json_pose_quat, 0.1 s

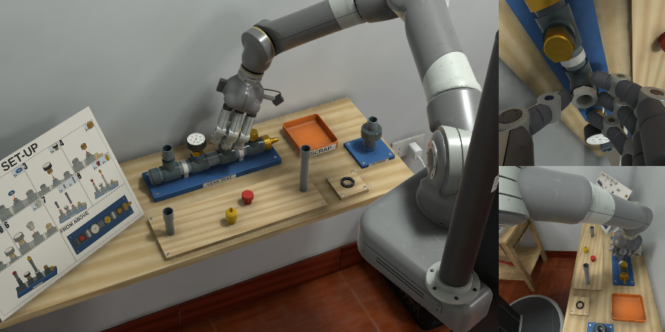R 715 36 92, 12 35 -93, -79 60 12, 35, tips 0 -27 176, 30 20 176, 0 31 179, -30 19 176. Base. Camera -484 941 1395, 56 -46 -68, -64 -77 -1
{"arm": {"position": [0.715, 0.036, 0.092], "rotation": [0.130, -0.426, 0.885, 0.132], "gripper": 0.035, "thumb": [0.000, -0.027, 0.176], "index": [0.030, 0.020, 0.176], "middle": [0.000, 0.031, 0.179], "ring": [-0.030, 0.019, 0.176]}, "base": [0.000, 0.000, 0.000]}

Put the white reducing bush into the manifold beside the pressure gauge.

{"arm": {"position": [0.711, 0.040, 0.107], "rotation": [0.150, -0.431, 0.885, 0.089], "gripper": 0.043, "thumb": [0.000, -0.033, 0.176], "index": [0.030, 0.029, 0.177], "middle": [0.000, 0.035, 0.178], "ring": [-0.030, 0.028, 0.177]}}
